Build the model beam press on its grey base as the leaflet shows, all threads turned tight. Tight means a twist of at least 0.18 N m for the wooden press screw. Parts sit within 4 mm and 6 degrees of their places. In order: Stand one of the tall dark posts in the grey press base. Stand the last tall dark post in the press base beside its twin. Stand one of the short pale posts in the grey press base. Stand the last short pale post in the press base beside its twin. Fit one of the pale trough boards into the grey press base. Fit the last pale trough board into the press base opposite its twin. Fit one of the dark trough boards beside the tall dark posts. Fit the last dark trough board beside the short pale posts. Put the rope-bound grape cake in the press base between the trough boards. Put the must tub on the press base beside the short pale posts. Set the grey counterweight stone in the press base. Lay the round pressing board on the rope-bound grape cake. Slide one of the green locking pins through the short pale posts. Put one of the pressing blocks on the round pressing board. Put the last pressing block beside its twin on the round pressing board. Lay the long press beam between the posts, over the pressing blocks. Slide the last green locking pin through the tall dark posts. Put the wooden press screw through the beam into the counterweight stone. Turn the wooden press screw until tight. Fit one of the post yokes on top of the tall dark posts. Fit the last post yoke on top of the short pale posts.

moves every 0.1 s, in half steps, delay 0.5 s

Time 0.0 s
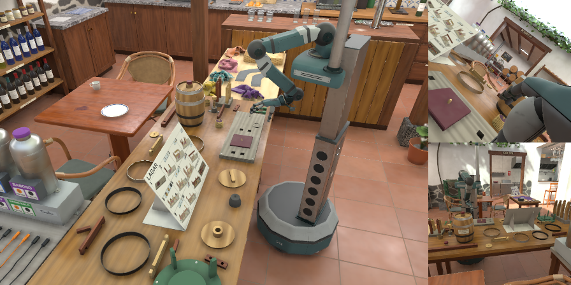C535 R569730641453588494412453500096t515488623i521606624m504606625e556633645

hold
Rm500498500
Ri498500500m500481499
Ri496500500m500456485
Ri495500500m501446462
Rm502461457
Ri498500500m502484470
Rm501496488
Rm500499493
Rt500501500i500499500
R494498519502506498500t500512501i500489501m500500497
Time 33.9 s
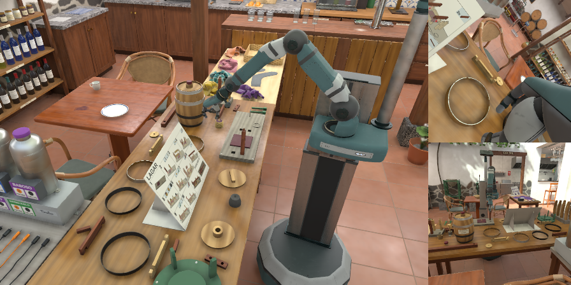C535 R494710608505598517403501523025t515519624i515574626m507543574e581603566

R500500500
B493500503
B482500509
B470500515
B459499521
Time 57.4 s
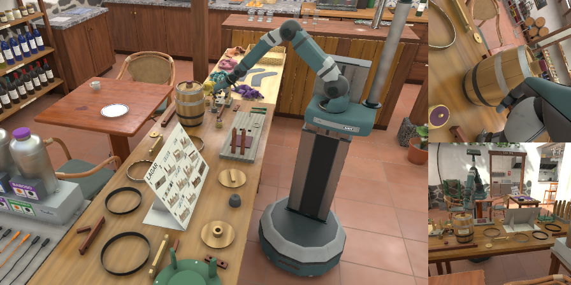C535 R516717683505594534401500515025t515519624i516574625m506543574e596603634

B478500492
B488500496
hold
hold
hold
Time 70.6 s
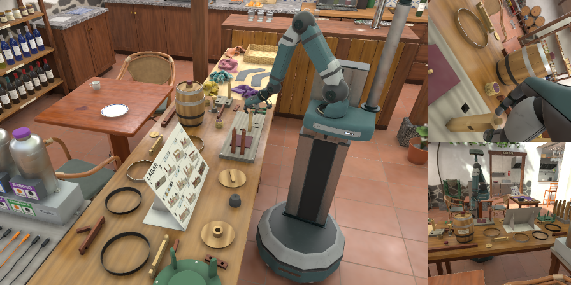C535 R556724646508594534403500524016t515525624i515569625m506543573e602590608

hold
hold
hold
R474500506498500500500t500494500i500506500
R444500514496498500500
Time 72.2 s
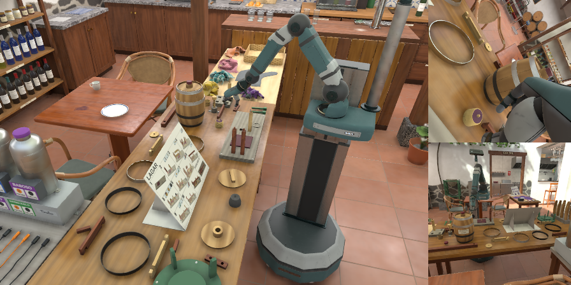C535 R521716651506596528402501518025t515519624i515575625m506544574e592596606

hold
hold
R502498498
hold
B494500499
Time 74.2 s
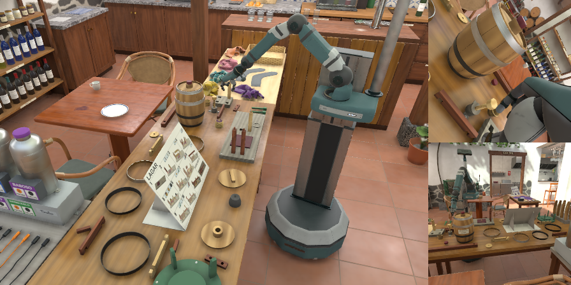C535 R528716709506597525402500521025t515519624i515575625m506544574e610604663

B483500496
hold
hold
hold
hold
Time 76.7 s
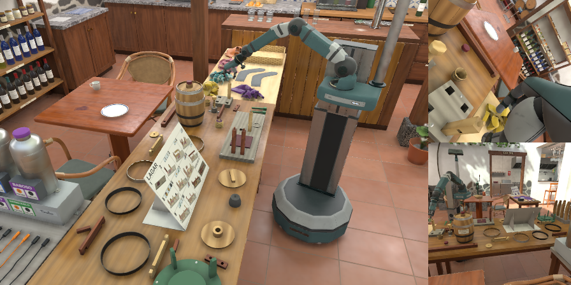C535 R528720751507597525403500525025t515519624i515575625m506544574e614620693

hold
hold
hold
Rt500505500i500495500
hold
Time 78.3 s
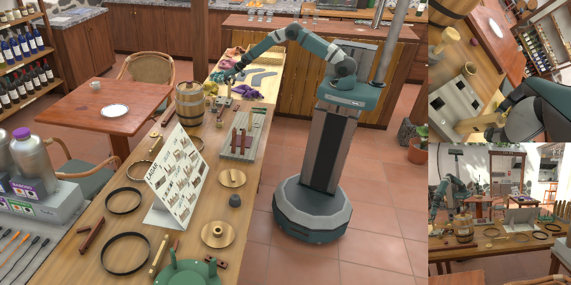C535 R528729750506596526403500524010t515529624i516563626m506544574e613624694

R500486500m500500497
R500472498m500500497
R506458495i502483494m500500497
R517452488m500500497
R543458473
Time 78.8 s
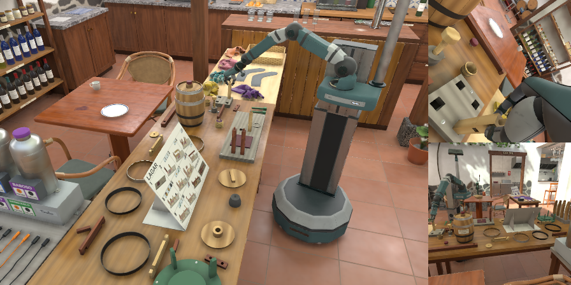C535 R528729750506596526403500524007t515530624i516560625m506544572e613624694

R568470455m500500497
R581480447
R583486445m500500497
R583490447
R579490448
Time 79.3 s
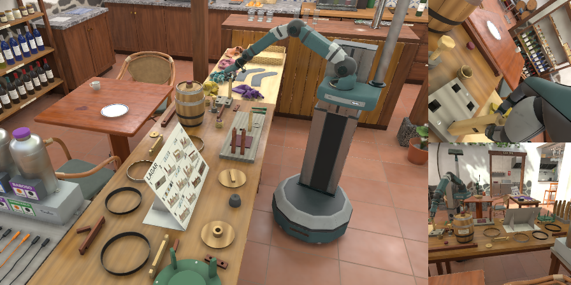C535 R531720748506596526403500524006t515531624i516560625m507544568e617614691

R568492457m500501498
R551494467
R528498483
hold
R500500500
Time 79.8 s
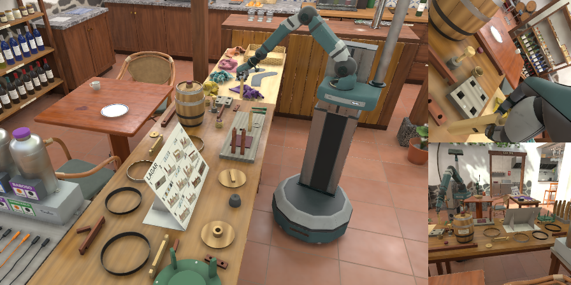C535 R553715734506596526403499524007t515531624i516560625m507544564e629597683

hold
hold
B506500500
B516500500
B528500500
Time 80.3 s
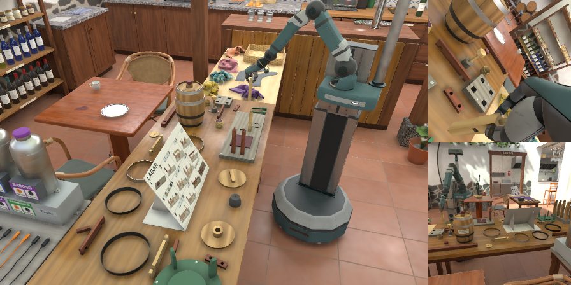C535 R562714728506596526403500524007t515531624i516560625m507545562e632593681

B539500501
B548500501
B555500501
B561500501
B564500501
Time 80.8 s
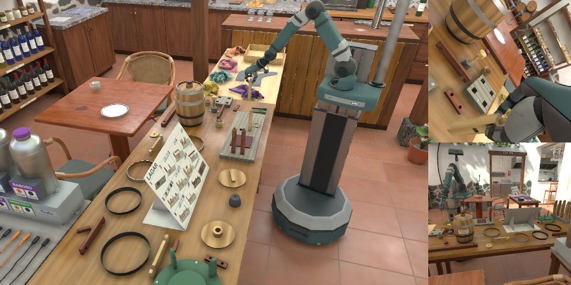C535 R560714725506596526403500525007t515531624i516560625m507545562e629593675

B565500501
B564500501
B561500501
B556500500
B548500500
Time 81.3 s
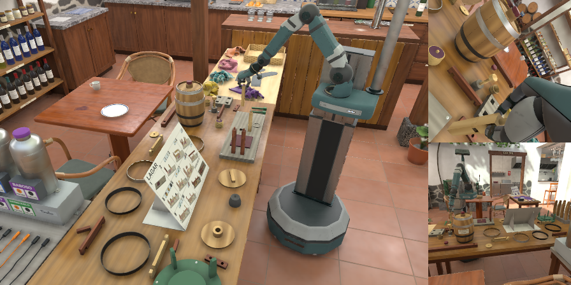C535 R545714699506596526403500524007t515531624i516560625m507545562e614593649

B539500500
B529500500
B518500500
hold
hold
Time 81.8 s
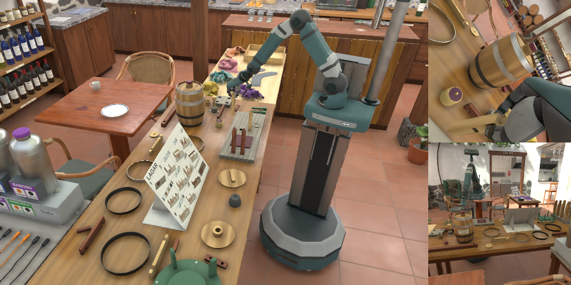C535 R528714670506596526403500524007t515531624i516560625m507545562e598593621

R506500499 B500500500
R530504483
R557510464
R572512461500502502500
R575512462
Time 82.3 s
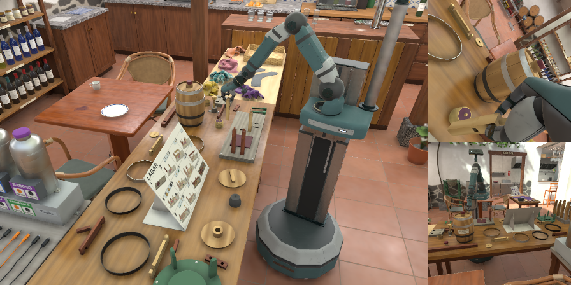C535 R522714661506596526403500524007t515531624i516560625m507545562e594593614

R563512466
R547510471
R529504485
R510500497500500500500
hold
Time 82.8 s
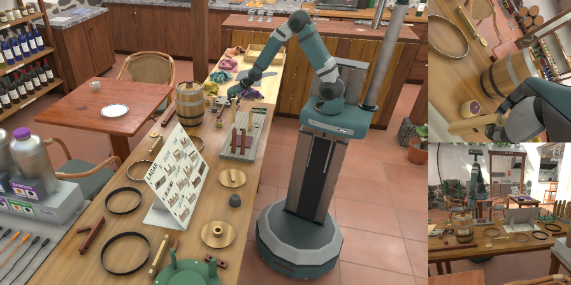C535 R535716654506596526403499525007t515531624i516560625m507545562e599589611

hold
R498512500
R500524498500498498500
R498526498
R498520500
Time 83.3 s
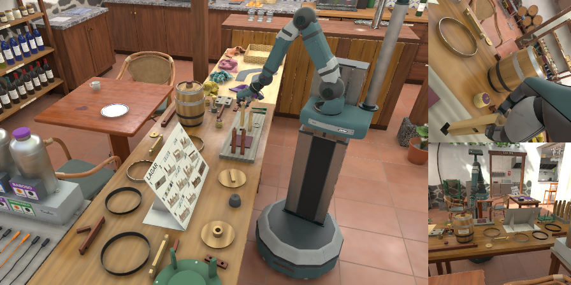C535 R544718649506596527403499525007t515531624i516560625m507545562e601587610

R500510500
hold
hold
hold
hold
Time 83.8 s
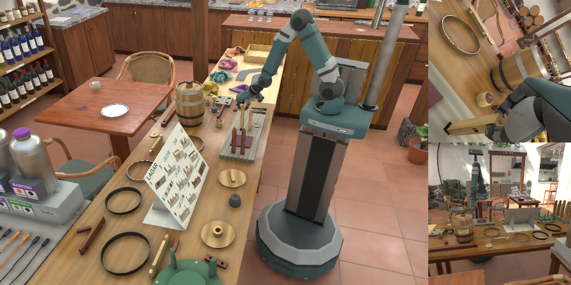C535 R543722649507596527403500524007t515531624i516560625m507545562e597590612

R500500498
R500504498
R500508500
R500510500
R500508500
R500508500
R500510500
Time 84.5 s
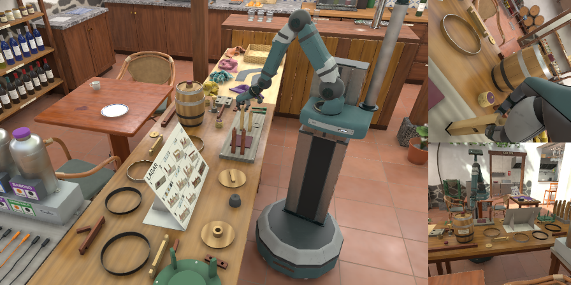C535 R543723648506596527403500524007t515531624i516560625m507545562e597590612

R500510500
R500510500
R500510500
R500510500
R500506500
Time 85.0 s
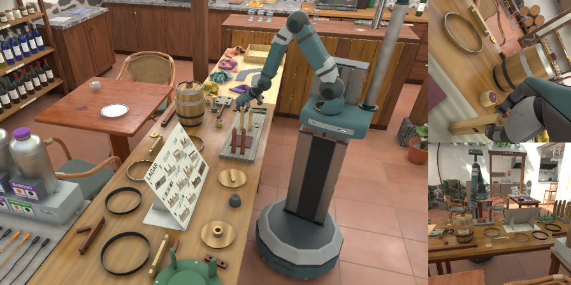C535 R543726648507596527403500524007t515531624i516560625m507545562e595592614

R500502500
hold
hold
Rt500509497i501491497
Rt499500500i500499500
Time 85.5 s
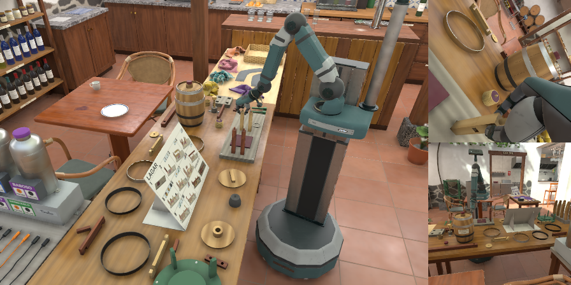C535 R543729649507596527403500524007t515531624i516560625m507545562e593594615

Rt500498500i500502500
Rt501496500i500504500
Rt501495500i500507500m500500502
Rt500496500i500507500m500497504
Rt500499500i500504500m500499506
Rm500500506
R500494500m500500506
R500484500m499500505
R500472500m499499503
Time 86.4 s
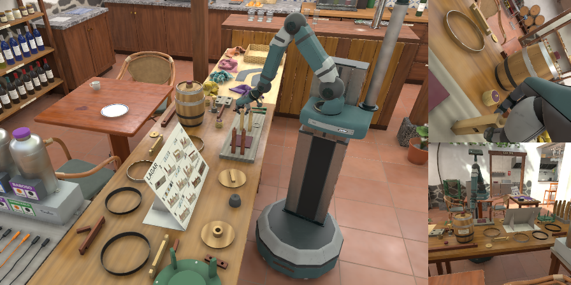C535 R543729648507596527403500524015t516525624i515566626m507545563e593594615

R502462500m500500502
R500456500
R500458500
R500468500
hold
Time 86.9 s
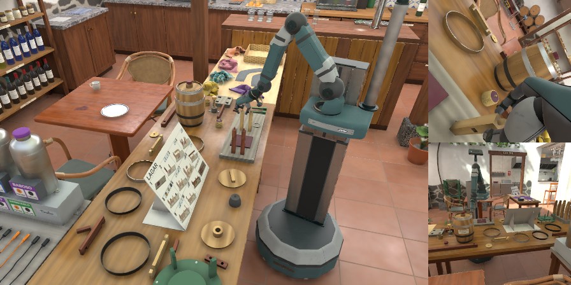C535 R543726649506596527403500524016t516525624i516569626m506543572e595592613

R500498500
R500500500
hold
hold
hold
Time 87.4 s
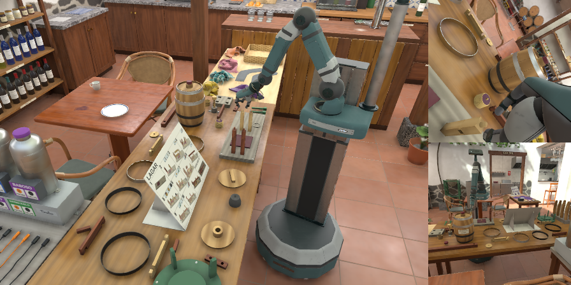C535 R543716648506596527403500524016t516525624i516569626m507543574e602586609

Rt499499500i500501500m500500501
Rt499491502i500511502m499499510
Rt499478502i500522501m498513533
Rt500470500i503530499m497542547
Rt501473497m498555538
Ri505514497m500543515
Rm501526501
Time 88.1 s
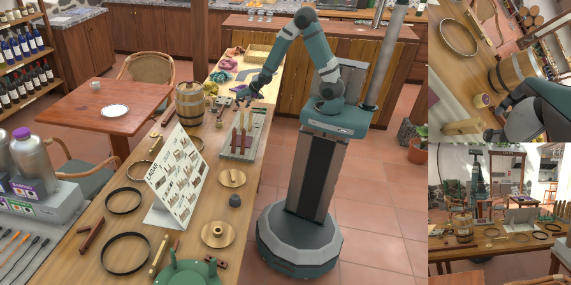C535 R543716648507596527403500524017t515524624i516570626m506543575e602586609

Rt500497499m500513499
Rm500507500
hold
R500490500t500513501i500493500m500490500
R500464500t500517501i500489500m500488500
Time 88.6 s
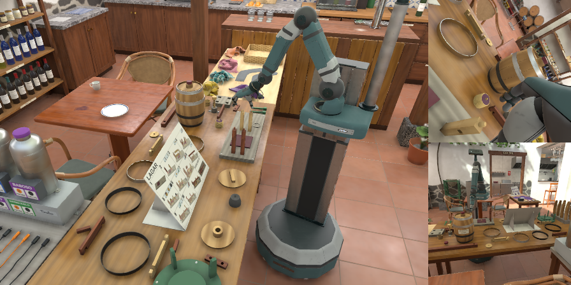C535 R543716648507596527403500524095t515490624i520603625m504597626e602586609

R500440500t500515501i500489500m500488500
R500430500t500513500i500490500m500488500
R500442500t500514500i500489500m500488500
R500468500t500513500i500489500m500488500
Rt500511500i500489500m500488500
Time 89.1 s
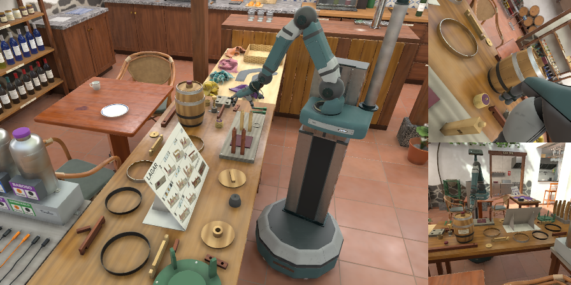C535 R543715649506596527403500524089t516495624i521598626m504600625e604584607

Rt500508500i500489500m500488500
Rt500501500i500498500m500499500
Rt500499500i500497500m500498500
Rt500502499i500496499m500498499
Rt500510498i500491498m500494499 B504500502
